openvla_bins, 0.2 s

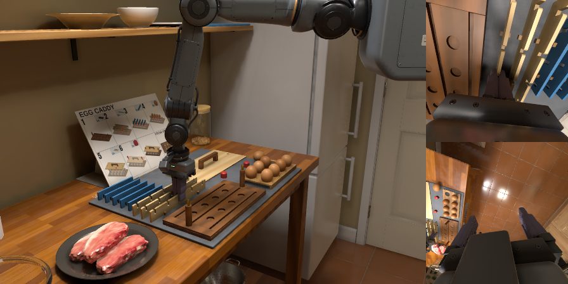R 601 -309 1337, 1 95 30, 100 1 -6, 94. L -105 169 1186, 1 95 31, -84 -16 52, 5. Base. Camera 559, -1 -95 -30

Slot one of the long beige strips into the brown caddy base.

128 128 128 128 128 128 255 128 128 128 128 128 128 0 128 128 128
